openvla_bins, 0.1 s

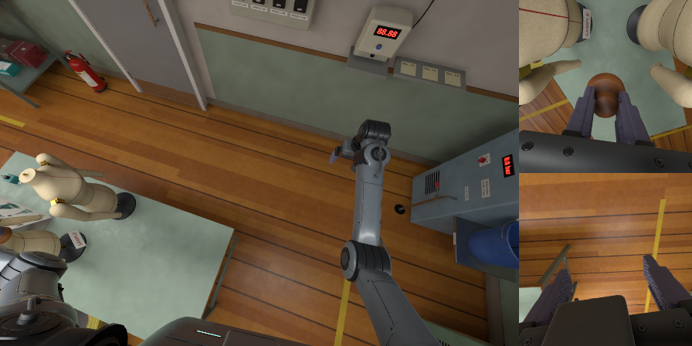R 337 -43 781, 0 36 93, 98 18 -7, 94. L -843 194 625, 1 36 93, 80 -56 21, 28. Base. Camera 1136, 0 -36 -93

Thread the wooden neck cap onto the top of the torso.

128 128 128 128 128 128 255 130 120 128 128 126 123 1 128 128 128
